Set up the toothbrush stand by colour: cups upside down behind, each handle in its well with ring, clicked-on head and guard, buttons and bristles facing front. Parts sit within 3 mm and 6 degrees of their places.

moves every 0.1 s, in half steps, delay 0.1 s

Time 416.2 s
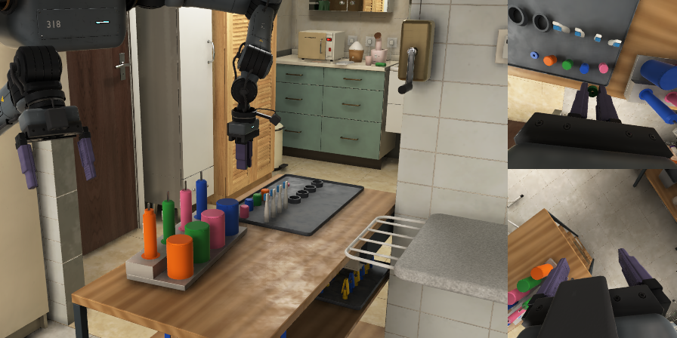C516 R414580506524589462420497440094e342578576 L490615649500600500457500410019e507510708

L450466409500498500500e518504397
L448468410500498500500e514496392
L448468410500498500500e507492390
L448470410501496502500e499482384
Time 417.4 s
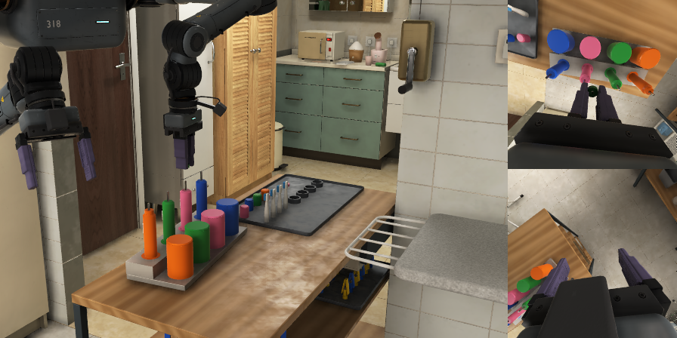C516 R414580506524589462420497440094e342578576 L455598588500600501462501408019e495501638

L473520452498498501500
L485524475
L494522487
hold
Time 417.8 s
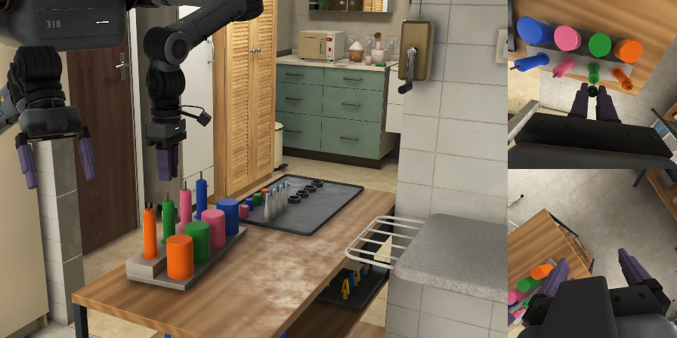C516 R414580506524589462420497440094e342578576 L450602579500600500463500407019e491503632

L500504500
hold
hold
L501510502
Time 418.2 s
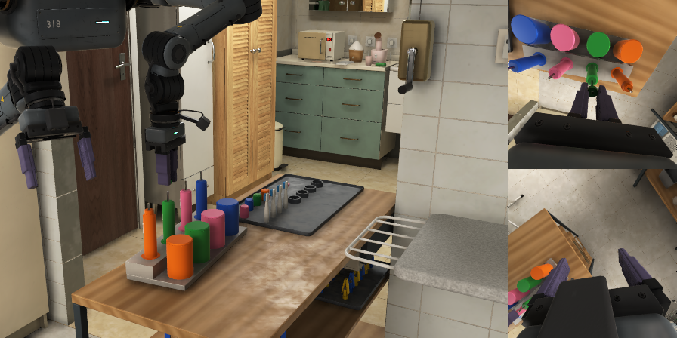C516 R414580506524589462420497440094e342578576 L450604578500600500463500407019e490504631

L501518502
L500520500
L500518500
L500516500
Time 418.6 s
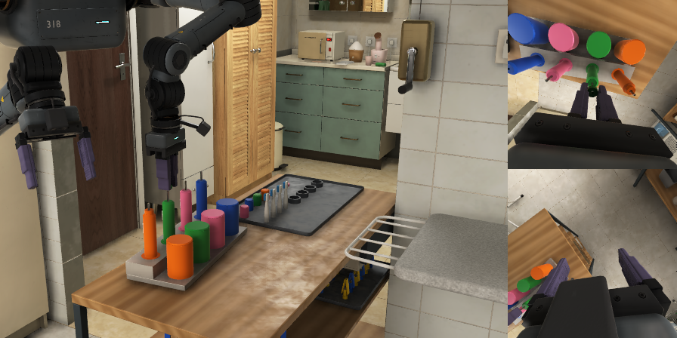C516 R414580506524589462420497440094e342578576 L450608579500600500463500407019e490507631

L500514500
L500508500
hold
hold
